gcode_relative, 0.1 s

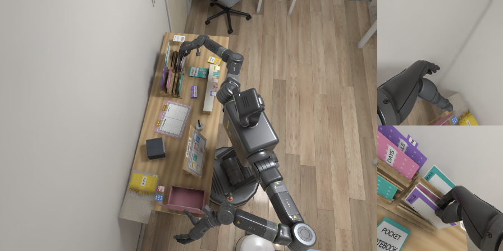R 77 -824 128, 16 -16 -97, 87 -44 22, 0, tips 16 40 123, 21 52 126, 5 52 124, -13 50 122, -27 49 109. L 462 322 467, 62 -53 -58, -64 -77 2, 96, tips 15 12 123, 21 -106 124, 4 -106 125, -13 -107 122, -28 -104 102. Base. Camera 385 420 1705, -8 -40 -91, -94 33 -6

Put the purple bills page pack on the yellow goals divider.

T1 G91 G1 X-0.1 Y0.4 Z2.4
T1 M100 (index) 0.5 -1.6 -1.6
T2 G91 G1 X-0.2 Y0.4 Z0.0
